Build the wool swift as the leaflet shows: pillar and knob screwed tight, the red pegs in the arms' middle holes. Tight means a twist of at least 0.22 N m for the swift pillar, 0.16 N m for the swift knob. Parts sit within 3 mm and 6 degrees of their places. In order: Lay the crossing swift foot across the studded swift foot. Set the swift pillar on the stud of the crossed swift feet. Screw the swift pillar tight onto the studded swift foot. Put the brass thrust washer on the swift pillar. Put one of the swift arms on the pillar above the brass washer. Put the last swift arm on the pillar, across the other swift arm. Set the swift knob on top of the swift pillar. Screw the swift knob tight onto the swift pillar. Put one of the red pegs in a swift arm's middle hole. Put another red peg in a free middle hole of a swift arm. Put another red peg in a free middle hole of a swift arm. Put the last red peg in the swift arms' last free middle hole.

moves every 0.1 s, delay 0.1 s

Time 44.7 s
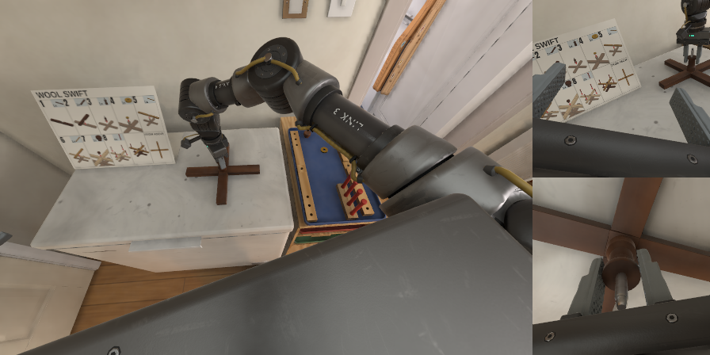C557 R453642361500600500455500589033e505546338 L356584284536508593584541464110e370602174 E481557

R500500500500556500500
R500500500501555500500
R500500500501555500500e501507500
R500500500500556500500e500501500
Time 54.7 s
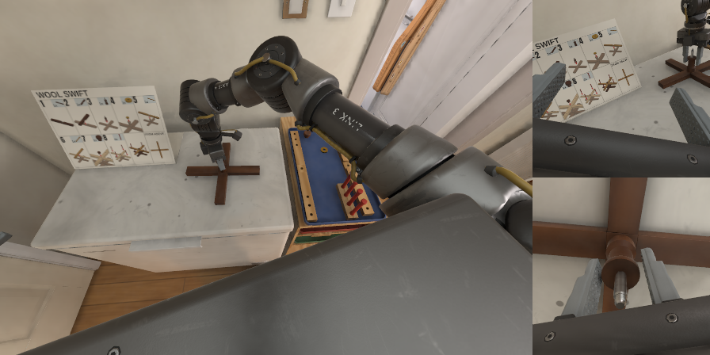C557 R454643361500600500545500410041e505546338 L356584284536508593584541464110e370602174 E481557

R500501500500441500500e500502501
R500500500500441500500e499500501
R500500500500441500500e499498501
R500499500500440500500e500499500
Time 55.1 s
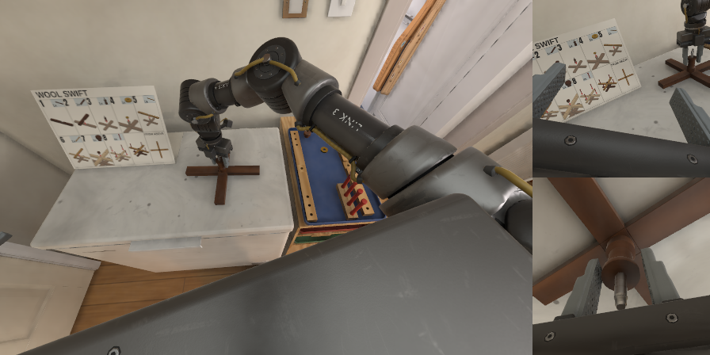C557 R454643361501600500598499478041e504546338 L356584284536508593584541464110e370602174 E481557

R501500500500440500500e501499500
R501500500500440500500e502501500
R500500500500440500500e501501500
R500500500500440500500e501500500
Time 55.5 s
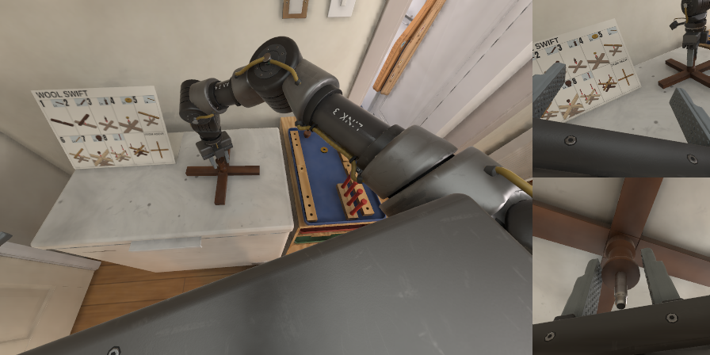C557 R454643361500600500579499562041e505546338 L356584284536508593584541464110e370602174 E481557

R500500500500440500500e501500500
R500500500500441500500e501501501
R501500500500440500500e499501500
R501500500500440499500e499499499 Le501500500
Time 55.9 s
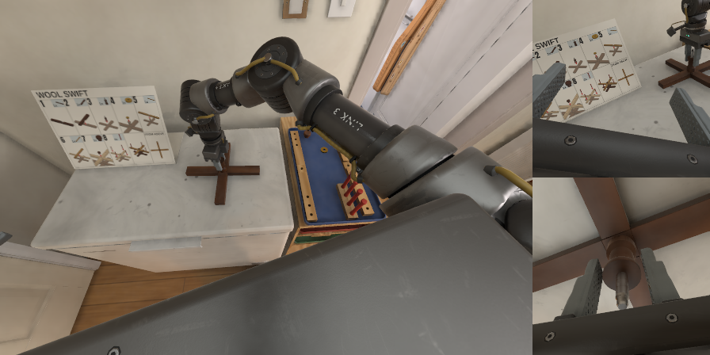C557 R454643361500600501501499600041e505547338 L356585284536508593584541464110e370603174 E481557

R500500500500439500500e500497499
R500501500499441500500e500499500
R499498501499440500500
R500500500500444500500
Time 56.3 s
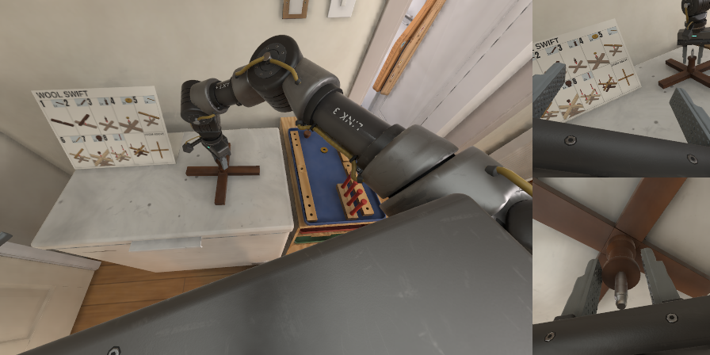C557 R454643361500600500423500563041e505545338 L356584284536508593584541464110e370602174 E481557

R501499500500465500500
hold
hold
hold
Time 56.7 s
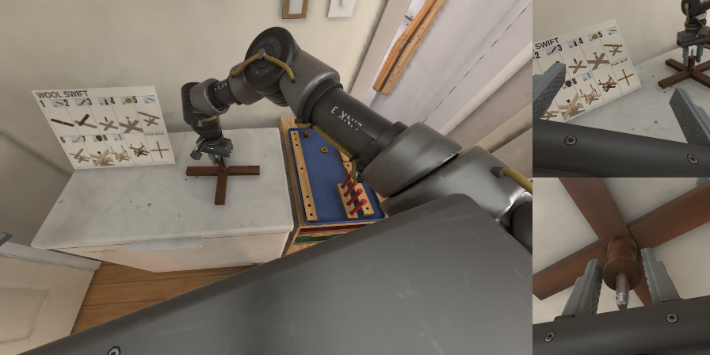C557 R454643361500600500403500526041e504542337 L356584284536508593584541464110e370602174 E481557

R500500500500522500488
R500500500501544500500
R500500500501552500500
R500500500500553500500
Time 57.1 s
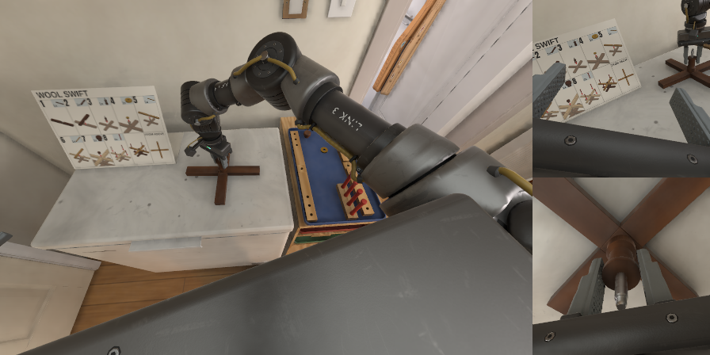C557 R454643361500600501422500563034e504544337 L356584284536508593584541464110e370602174 E481557

R500500500500552500500
R500500500500552500495
R500500500500553501500
R500500500501553501500
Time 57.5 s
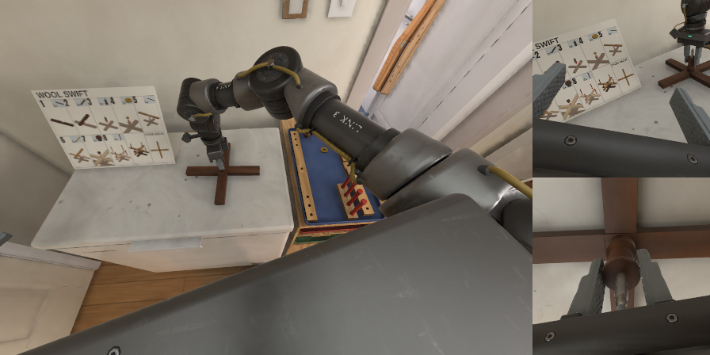C557 R454643361501600500489500599033e505550338 L356584284536508593584541464110e370602174 E481557

R501500500500553500500
R501500500500553500500e499502500
R500500500500553500500e499496499
R500500500501553500500
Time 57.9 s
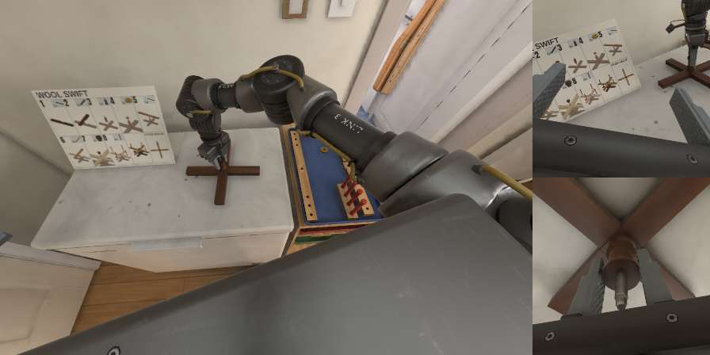C557 R454643361500600500562500578033e506553339 L356584284536508593584541464110e370603174 E481557

R500500500501553500500e499501500
R500500500500552500500e499498499
R500500500500552500500e499499499
R500500500500553500500e498500500
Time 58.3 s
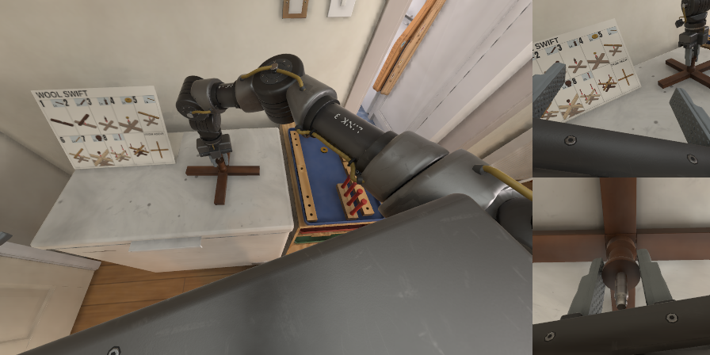C557 R454643361500600500599500511033e506553338 L356584284536508593584541464110e370602174 E481557

R500500500500553500500e499499499
R500500500500553500500e500500499
R500500500500552500500e499501500
R500500500500553500500e500502500
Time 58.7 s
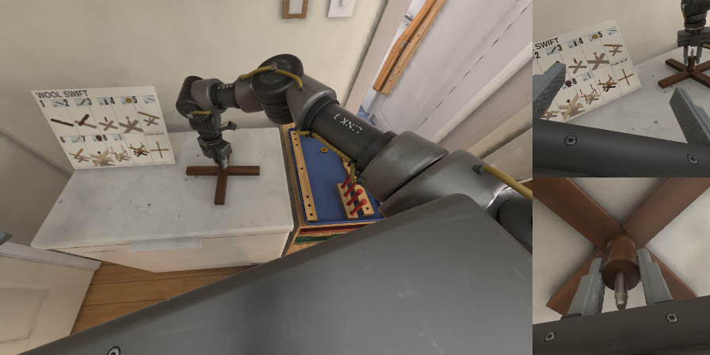C557 R454643361501600500578500437033e506553338 L356584284536508593584541464110e370602174 E481557

R500500500500553500500e502501499
R500500500500552500500e500500500
R500500500501553500500e500500500
R500500500501553500500e501500500
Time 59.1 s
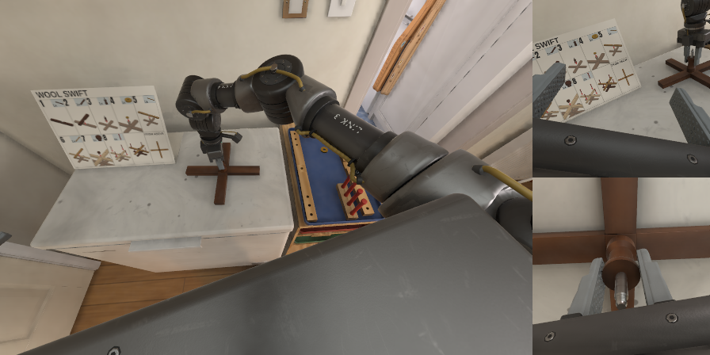C557 R454643361500600500511500401033e506553338 L356584284536508593584541464110e370602174 E481557

R500500500500552500500e500500500
R500500500500550500500e500500500
R500500500500532500500
hold
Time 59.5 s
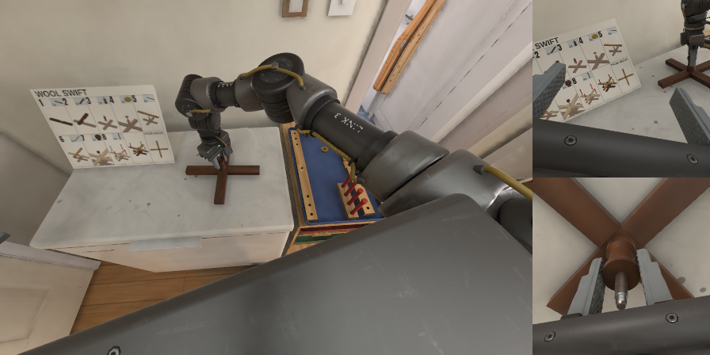C557 R454642361501600500442500419033e506552339 L356583284536508593584541464110e370602174 E481557

hold
hold
R500500500500477500514
R500500500500453500508
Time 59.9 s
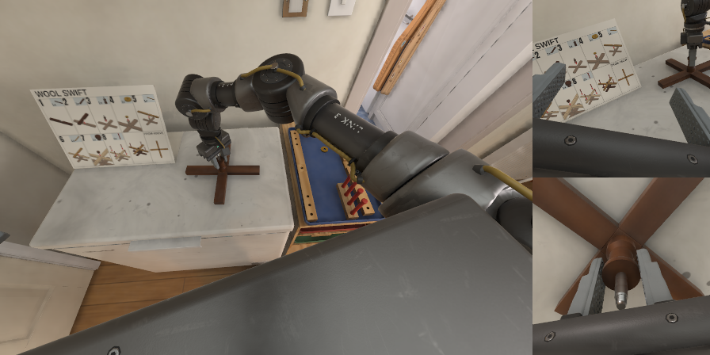C557 R453642361500600500442500419033e506553339 L356583284536508593584541464110e370602174 E481557

R500500500500443500500
R500500500500443500500e496484498
R500500500500443500500
R501500500500442500500e498490499
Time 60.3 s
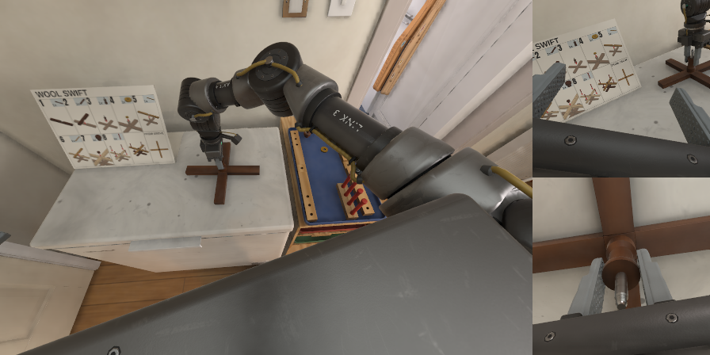C557 R453643361500600499520499402040e505548338 L356584284536508593584541464110e370603174 E481557

R501499500500442500500e501499500
R501499501500443500500e500501502
R500500500500443500500e499501501
R500500500500444500500e499500501
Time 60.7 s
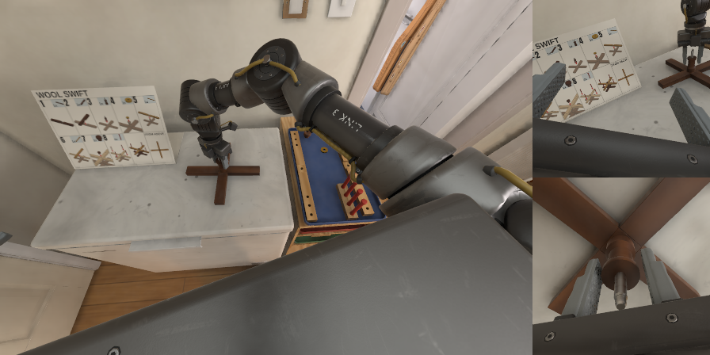C557 R454643361501600500588499452041e504547338 L356584284536508593584541464110e370602174 E481557

R500500500500443500500e500500501
R500500500500443500500e500500501
R500500500500443500500e500499500
R500500500500443500500e500499500
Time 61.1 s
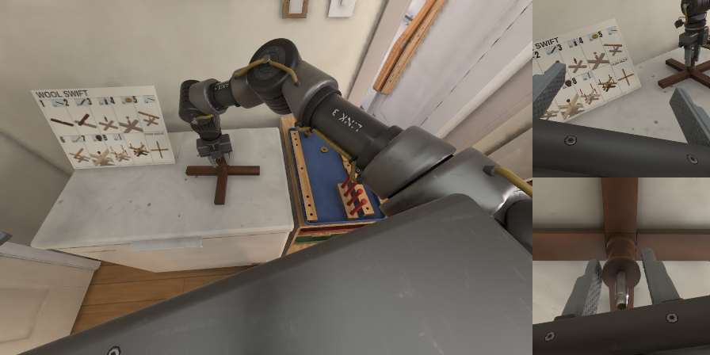C557 R454643361501600500594499534041e505547338 L356584284536508593584541464110e370603174 E481557

R501500500500443500500e501498501
R501500500499442500500e501500501
R500500500499442500500e500501500
R500500500500443500500e501500500
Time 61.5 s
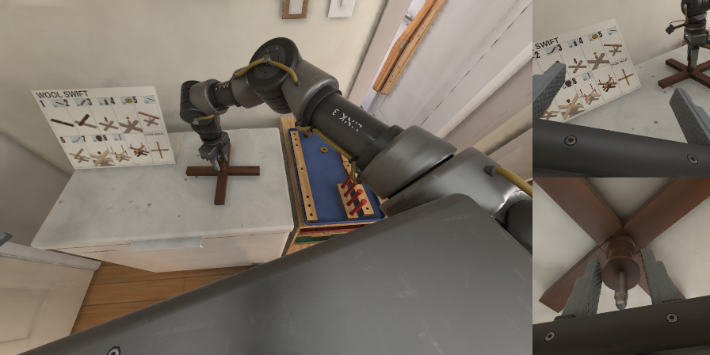C557 R454643361501600500536500593041e505546338 L356584284536508593584541464110e370602174 E481557

R500499500500443500500e500499501
R501500500500444500500e501499500
R500500500500443500500e500499501
R500500500500442500500e500498500
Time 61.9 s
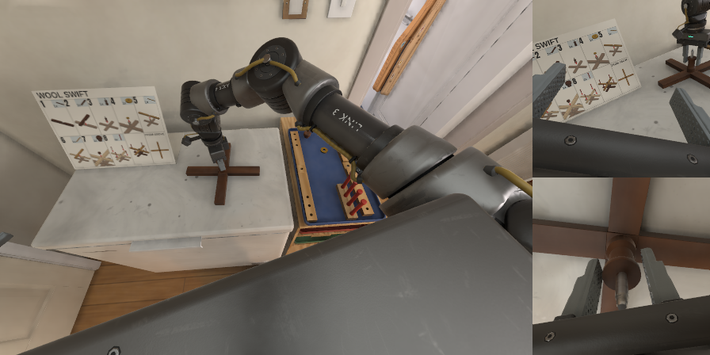C557 R454644361500600501455499589041e505547338 L356585284536508593584541464110e370603174 E481557

R500500499499442500500
R500499500500447500500
R500499500500467500500
R501500500500488500500
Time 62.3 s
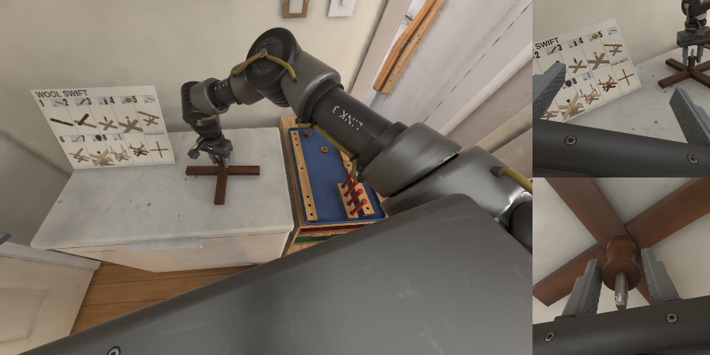C557 R454643361500600501405500530041e504543337 L356584284536508593584541464110e370602174 E481557

hold
hold
R500500500500519500481
R500500500500538500500
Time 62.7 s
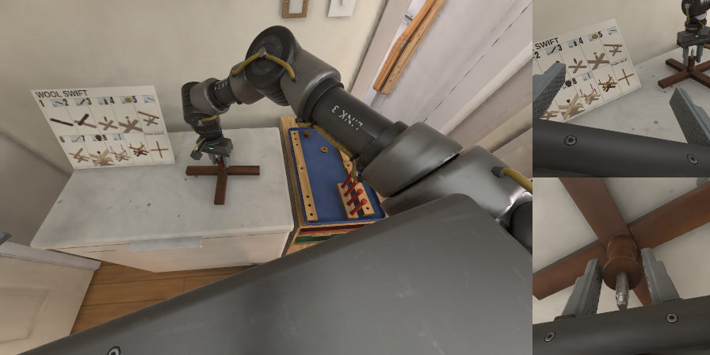C557 R454643361500600500404500528041e504542337 L356584284536508593584541464110e370602174 E481557

R500500500500545500500
R500500500500545500500
R500500500500545500500
R500500500500543500500
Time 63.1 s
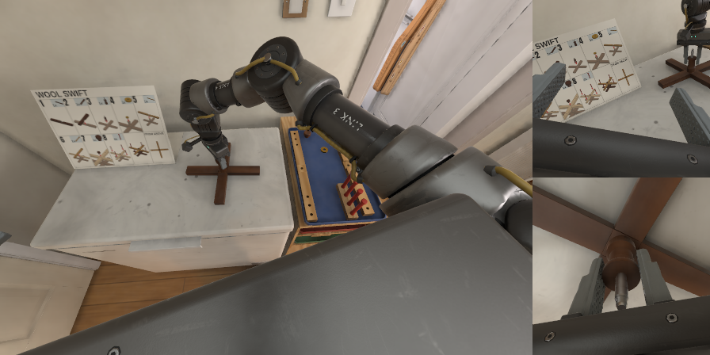C557 R453643361500600500442500581033e505546338 L356584284536508593584541464110e370602174 E481557

R500500500500539500500
R500500500500535500500
R500501500500532500500
R500501500500531500500
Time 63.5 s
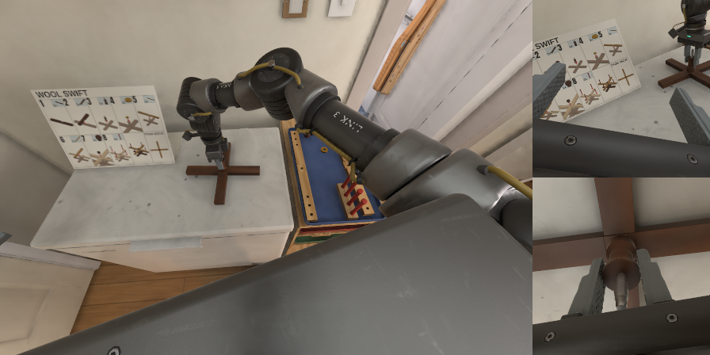C557 R454643361501600500494500600033e505550338 L356584284536508593584541464110e370602174 E481557

R500501500501532500500
R500502500501532500500
R501502500500532500500e500503500
R501502500500531500500
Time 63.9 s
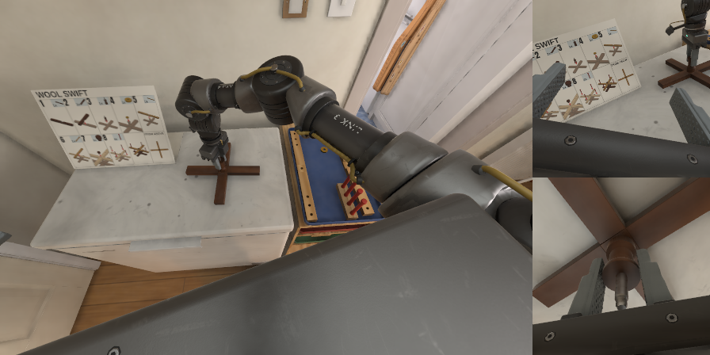C557 R453643361501600500540499591033e506553338 L356584284536508593584541464110e370602174 E481557

R500503500500531500500e500502499
R500503500501531500500e500500499
R500504499501532500500
R500504500500532500500e500503499
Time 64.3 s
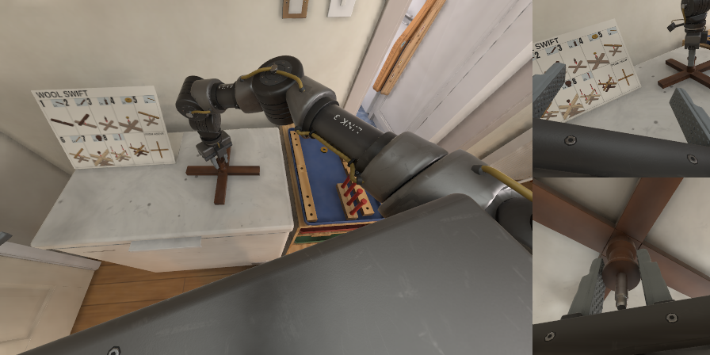C557 R453643361500600501578499563033e506553339 L356584284536508593584541464110e370603174 E481557

R501504499500532500500e500500500
R500505499500531500500e499502500
R500505499500531500500e499500499
R500505499500529500500
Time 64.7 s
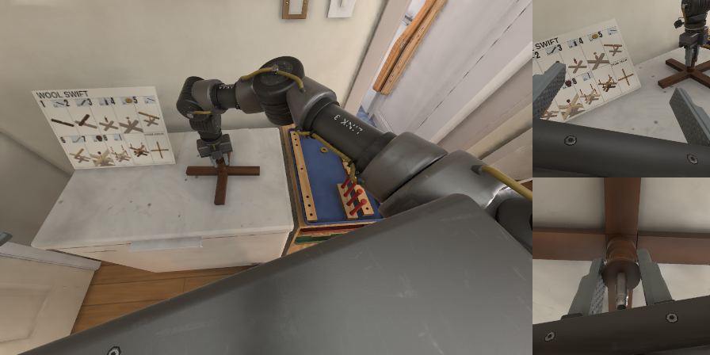C557 R453643361500600501598500521033e506553339 L356584284536508593584541464110e370602174 E481557

R500505499499519500500
R500505499499508500500
hold
hold
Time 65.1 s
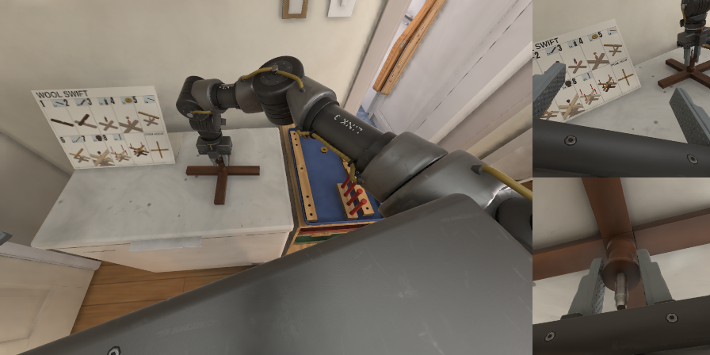C557 R453643361500600500600500498033e506554339 L356584284536508593584541464110e370602174 E481557

R500500501
hold
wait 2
R500500500500500500514
R500500500500500500513
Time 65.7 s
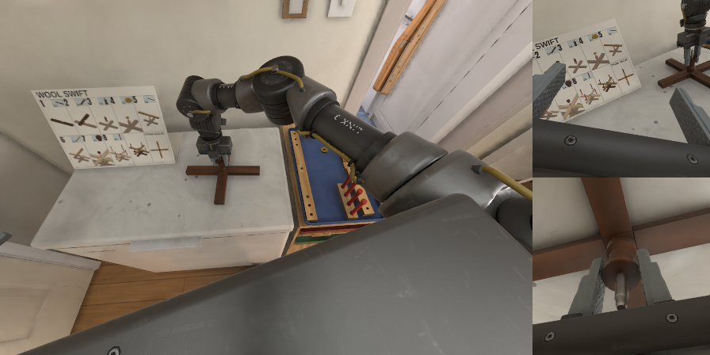C557 R454643361500600500600500498033e506554339 L356584284536508593584541464110e370602174 E481557

hold
hold
hold
hold
R501490500
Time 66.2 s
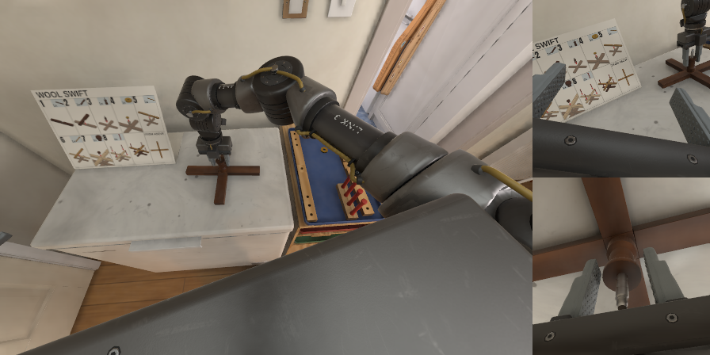C557 R454643361500600500600500498046e506554339 L356584284536508593584541464110e370602174 E481557

R501478499e503480503
R501469499e502470502 Le500500500
R500464499e502467500
R502460500501500499500e506466501
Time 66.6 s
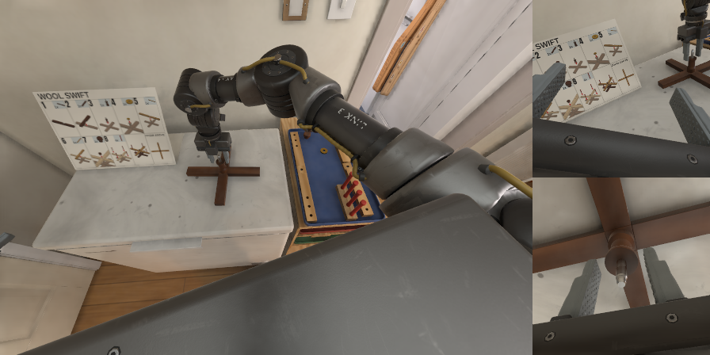C557 R454636361500600500600500498046e507547339 L356585284536508593584541464110e370603174 E481557

R507458503502500500500e509459501
R525471506505501500500
R544486510508503500500
R552495514510504500500
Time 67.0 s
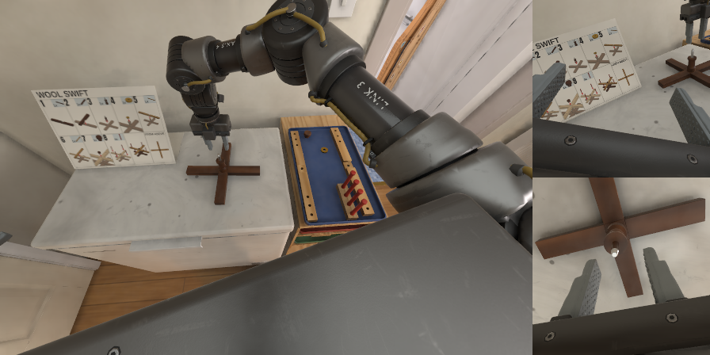C557 R459620362501600505600499497046e514531342 L356585284536508593584541464110e371603174 E481557

R554498515510504499500
R552499514510503499500
R551499513511503499500
R551500512511503498500e540492506
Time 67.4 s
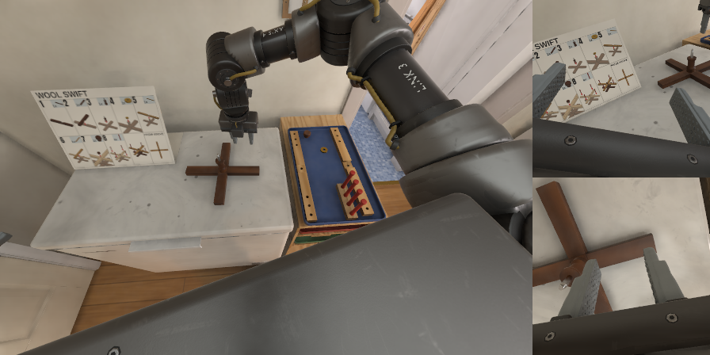C557 R480619368502598520600500492046e535527349 L356584283536508593584541464110e370602174 E481557

R553500513511503498500e539493504
R553499514511504499500e538493502
R554499514511504499500e539497501
R553500513511503498500e537500500
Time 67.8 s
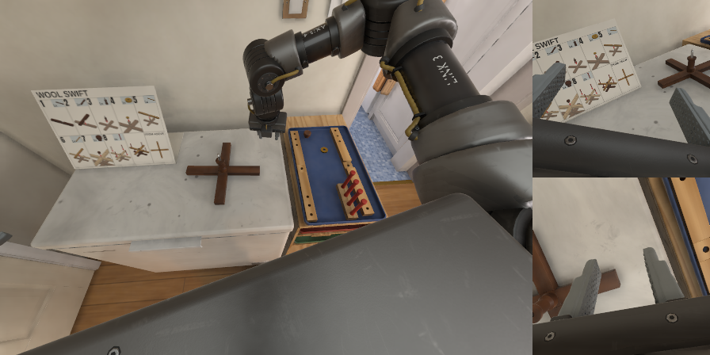C557 R503618374505593536599500487046e552524351 L356584284536508593584541464110e370602174 E481557

R553502513511503497500e535501499
R552505513511504498500
R551510513511504498500
R550516512512504497500
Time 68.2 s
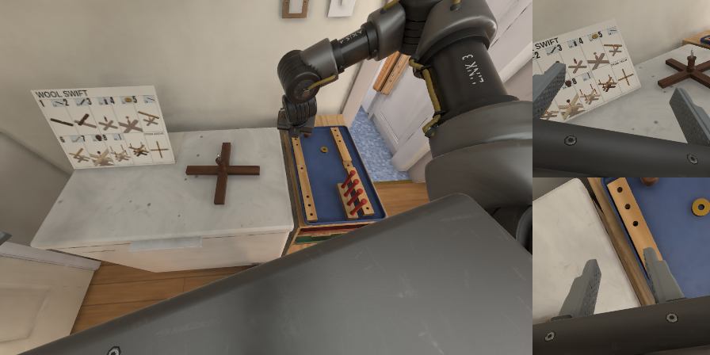C557 R526619379509586550598500482046e568525350 L356584284536508593584541464110e370602174 E481557

R548521512512503497500
R545526511512503497500
R542529510511504497500
R539532510511504498500e523537497
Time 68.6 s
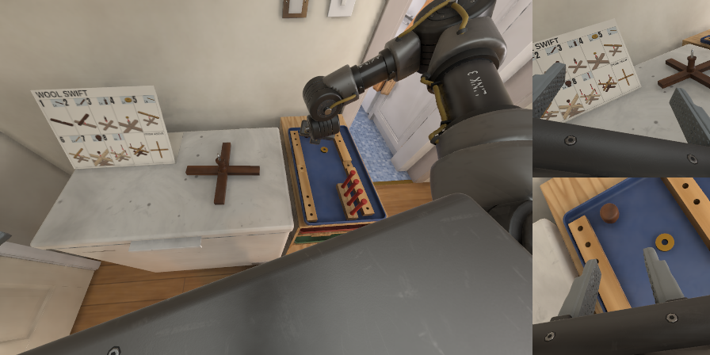C557 R546628384515576564597500477046e580534350 L356584284536508593584541464110e370602174 E481557

R535533510510503498500e530543494
R527529508507502498500e528539490
R517523506504501499500e522528490
R507512503502500499500e512515495
